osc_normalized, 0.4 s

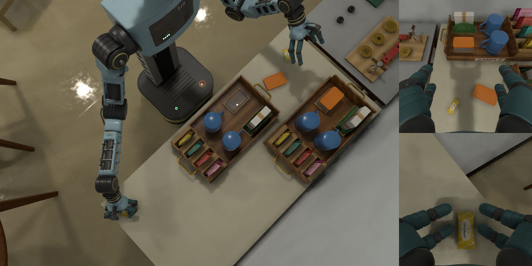R 457 -671 793, 54 -36 -76, -56 -83 0, 37, tips 19 -27 111, 19 26 111, -19 26 111, -19 -26 111. L 516 330 1002, 70 1 -71, 0 -100 -1, 108, tips 19 62 131, 19 -62 131, -19 -62 131, -19 62 132. Base. Camera 569 -303 2021, -11 10 -99, 70 71 -1

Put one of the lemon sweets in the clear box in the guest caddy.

[0.001, 0.002, 0.008, 0.000, 0.000, 0.000, 0.62, 0.000, 0.060, -0.015, 0.000, -0.064, -0.012, 0.000, -0.063, -0.013, 0.000, 0.064, -0.014, 0.000, 0.000, 0.000, 0.000, 0.000, 0.000, -0.93, 0.000, 0.000, 0.000, 0.000, 0.000, 0.000, 0.000, 0.000, 0.000, 0.000, 0.000, 0.000, 0.000, 0.000, 0.000]
